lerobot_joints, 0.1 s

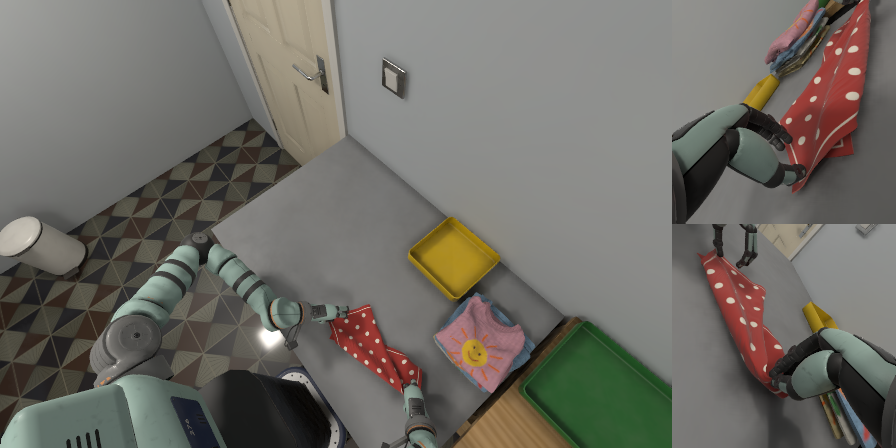R joints 27 54 -30 115 74 -61 15, 462 -178 48, 9 10 -99, 67 73 14, 0, tips 11 37 103, 18 43 104, 4 44 104. L joints 48 54 -73 123 19 -66 93, 440 95 19, 25 -12 -96, -86 42 -28, 29, tips 13 -19 105, 18 -61 105, 4 -61 105. Torso joints 243. Base. Camera 394 -127 983, 22 43 -88, 78 -61 -11
{"right_j1.pos": 26.5, "right_j2.pos": 53.6, "right_j3.pos": -29.8, "right_j4.pos": 115.1, "right_j5.pos": 74.3, "right_j6.pos": -61.4, "right_j7.pos": 14.6, "right_grip.pos": 0, "right_thumb_x.pos": 11.5, "right_thumb_y.pos": 37.1, "right_thumb_z.pos": 102.9, "right_index_x.pos": 18.2, "right_index_y.pos": 42.7, "right_index_z.pos": 104.5, "right_middle_x.pos": 3.6, "right_middle_y.pos": 44.3, "right_middle_z.pos": 103.9, "left_j1.pos": 47.8, "left_j2.pos": 53.9, "left_j3.pos": -73.0, "left_j4.pos": 123.3, "left_j5.pos": 19.2, "left_j6.pos": -65.8, "left_j7.pos": 92.6, "left_grip.pos": 36, "left_thumb_x.pos": 12.7, "left_thumb_y.pos": -19.5, "left_thumb_z.pos": 104.6, "left_index_x.pos": 17.9, "left_index_y.pos": -60.7, "left_index_z.pos": 105.0, "left_middle_x.pos": 3.6, "left_middle_y.pos": -61.2, "left_middle_z.pos": 105.1, "t1.pos": 243.0, "forward.pos": 0.0, "left.pos": 0.0, "turn_left.pos": 0.0}

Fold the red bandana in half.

{"right_j1.pos": 26.5, "right_j2.pos": 53.6, "right_j3.pos": -29.8, "right_j4.pos": 115.1, "right_j5.pos": 74.3, "right_j6.pos": -61.4, "right_j7.pos": 14.6, "right_grip.pos": 0, "right_thumb_x.pos": 16.2, "right_thumb_y.pos": 58.9, "right_thumb_z.pos": 91.1, "right_index_x.pos": 16.1, "right_index_y.pos": 27.6, "right_index_z.pos": 96.6, "right_middle_x.pos": 3.7, "right_middle_y.pos": 37.5, "right_middle_z.pos": 100.4, "left_j1.pos": 46.5, "left_j2.pos": 54.7, "left_j3.pos": -72.9, "left_j4.pos": 125.0, "left_j5.pos": 18.4, "left_j6.pos": -66.5, "left_j7.pos": 92.9, "left_grip.pos": 39, "left_thumb_x.pos": 12.1, "left_thumb_y.pos": -17.5, "left_thumb_z.pos": 104.2, "left_index_x.pos": 17.1, "left_index_y.pos": -61.0, "left_index_z.pos": 105.0, "left_middle_x.pos": 3.6, "left_middle_y.pos": -61.7, "left_middle_z.pos": 105.8, "t1.pos": 243.0, "forward.pos": 0.0, "left.pos": 0.0, "turn_left.pos": 0.0}
